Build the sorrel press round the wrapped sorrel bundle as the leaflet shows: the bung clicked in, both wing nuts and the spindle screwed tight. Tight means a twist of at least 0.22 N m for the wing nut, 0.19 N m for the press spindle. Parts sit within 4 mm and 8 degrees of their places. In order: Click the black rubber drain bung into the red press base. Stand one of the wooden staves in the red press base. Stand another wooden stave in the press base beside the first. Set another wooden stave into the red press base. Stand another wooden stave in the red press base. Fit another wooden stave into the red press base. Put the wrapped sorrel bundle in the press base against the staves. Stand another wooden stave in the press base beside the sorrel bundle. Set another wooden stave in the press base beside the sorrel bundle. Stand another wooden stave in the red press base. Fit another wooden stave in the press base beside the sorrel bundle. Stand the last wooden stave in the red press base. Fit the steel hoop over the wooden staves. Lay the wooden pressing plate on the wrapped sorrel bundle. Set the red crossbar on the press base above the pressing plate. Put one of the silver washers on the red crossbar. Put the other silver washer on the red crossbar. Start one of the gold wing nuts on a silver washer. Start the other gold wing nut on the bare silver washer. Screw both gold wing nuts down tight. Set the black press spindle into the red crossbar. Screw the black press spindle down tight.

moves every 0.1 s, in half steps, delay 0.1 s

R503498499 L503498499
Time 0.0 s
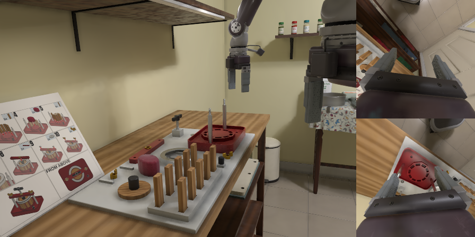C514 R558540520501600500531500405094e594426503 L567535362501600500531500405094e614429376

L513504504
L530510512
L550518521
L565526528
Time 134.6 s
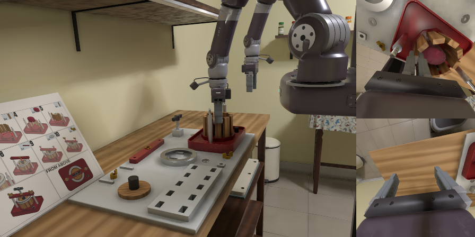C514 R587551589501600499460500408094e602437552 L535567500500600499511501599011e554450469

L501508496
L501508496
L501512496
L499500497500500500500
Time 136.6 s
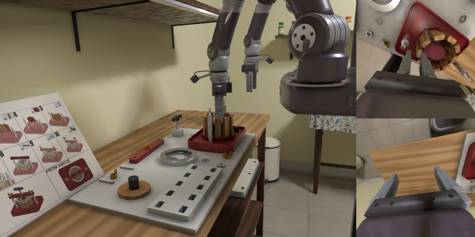C514 R587551589501600499460500408094e602437552 L536560496500600500510500600025e556444465

L485514411498490499500
L465530407500490500504
L446540415500490500500
L431546427497490501500
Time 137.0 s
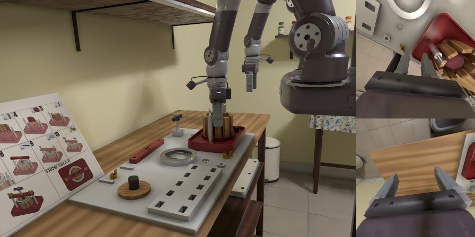C514 R587551589501600499460500408094e602437552 L531564478501600500503500600032e551443458

L419548440497490501500
L414548449499490502500
L413546457499490502500
L415544464499492502503
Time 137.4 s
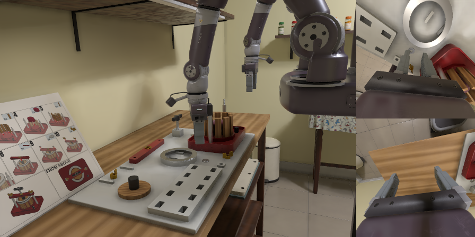C514 R587551589501600499460500408094e602437552 L513575466501600500495500600032e536452452

L432536471499494504500
L451526482499494504500
L474516489
L489508494
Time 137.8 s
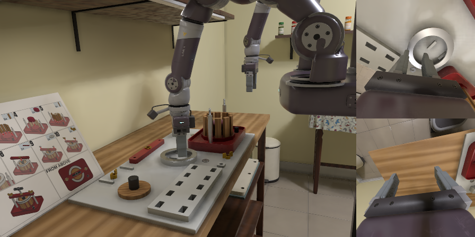C514 R587551589501600500460500408094e603437552 L500583461501600499490501599035e526462448

hold
hold
hold
L503500499
